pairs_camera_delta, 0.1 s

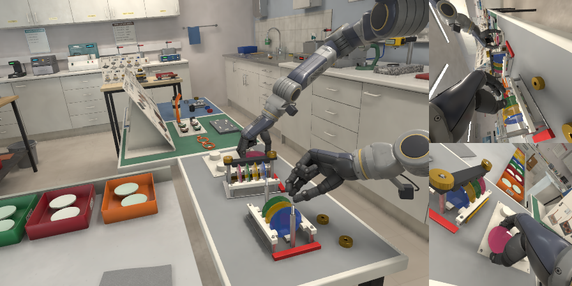R 133 49 952, 8 93 35, -98 14 -13, 51, tips 15 11 124, 24 81 126, 6 73 125, -10 41 58, -21 40 53. L 176 110 632, -77 63 12, 21 42 -88, 13, tips 15 -36 125, 24 -65 126, 6 -64 125, -10 -40 61, -21 -39 55. Base. Camera 1274, -8 -93 -35

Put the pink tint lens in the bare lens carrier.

R: position x=-2 y=-22 z=-9 rotation rx=-1.0 ry=-1.0 rz=+0.1 grip=-15 thumb thumb_x=+0 thumb_y=+12 thumb_z=-1 index index_x=+0 index_y=-5 index_z=+0 middle middle_x=+0 middle_y=-7 middle_z=-2 ring ring_x=-1 ring_y=+1 ring_z=-2 little little_x=+0 little_y=+1 little_z=-1 | L: position x=+0 y=+0 z=+0 grip=+5 thumb thumb_x=+0 thumb_y=+5 thumb_z=-1 index index_x=+0 index_y=+2 index_z=+0 middle middle_x=+0 middle_y=+1 middle_z=+0 ring ring_x=-1 ring_y=+0 ring_z=+2 little little_x=+0 little_y=+0 little_z=+1 | base forward=+0 left=+0 turn_left=+0.0
